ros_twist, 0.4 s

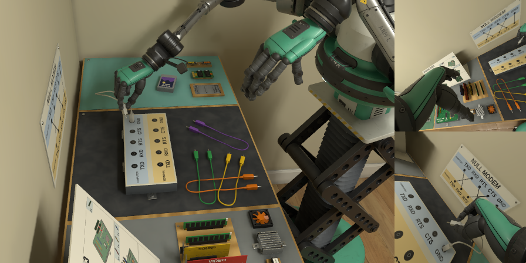R 642 -222 940, 31 4 -95, 92 25 31, 0, tips 15 35 124, 16 55 125, 7 45 63, -10 42 56, -22 41 51. L 429 169 1215, 0 0 -100, -100 0 0, 96, tips 15 12 123, 21 -106 124, 4 -106 125, -13 -107 122, -28 -104 102. Base. Camera 842 734 1629, -33 -71 -63, -93 37 7

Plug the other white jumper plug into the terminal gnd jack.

right_twist: {linear: {x: -0.127, y: -0.013, z: 0.053}, angular: {x: -1.01, y: -0.26, z: 0.72}}
right_gripper: {position: 0.000}
right_thumb: {thumb_x: 0.000, thumb_y: 0.000, thumb_z: 0.000}
right_index: {index_x: 0.000, index_y: 0.000, index_z: 0.000}
right_middle: {middle_x: 0.000, middle_y: 0.000, middle_z: 0.000}
right_ring: {ring_x: 0.000, ring_y: 0.000, ring_z: 0.000}
right_little: {little_x: 0.000, little_y: 0.000, little_z: 0.000}
left_twist: {linear: {x: 0.000, y: 0.000, z: 0.000}, angular: {x: 0.00, y: 0.00, z: 0.00}}
left_gripper: {position: 0.096}
left_thumb: {thumb_x: 0.000, thumb_y: 0.000, thumb_z: 0.000}
left_index: {index_x: 0.000, index_y: 0.000, index_z: 0.000}
left_middle: {middle_x: 0.000, middle_y: 0.000, middle_z: 0.000}
left_ring: {ring_x: 0.000, ring_y: 0.000, ring_z: 0.000}
left_little: {little_x: 0.000, little_y: 0.000, little_z: 0.000}
cmd_vel: {linear: {x: 0.000, y: 0.000}, angular: {z: 0.000}}
